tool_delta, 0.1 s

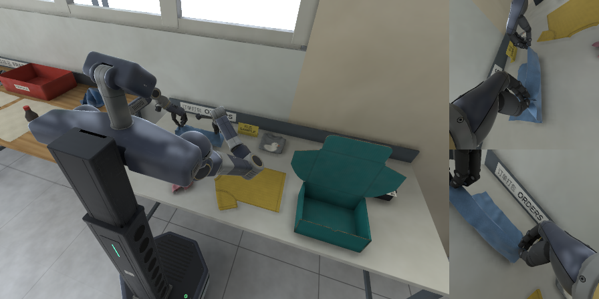R -19 805 1066, 0 100 6, 2 -6 100, 0, tips 15 40 122, 21 53 124, 4 57 124, -13 52 121, -28 54 109. L -233 804 1123, 6 100 0, -99 6 -11, 0, tips 15 -41 123, 21 -54 125, 4 -55 124, -12 -50 122, -28 -52 109. Base. Camera 923, 2 66 75, 100 -4 0

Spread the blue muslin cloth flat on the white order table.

R505482516502499500501t501503500i500498499m500500500r500501500l500501500 L515508516499501505500t500497499i500503499m500501500r500500500l500499500 B500500500
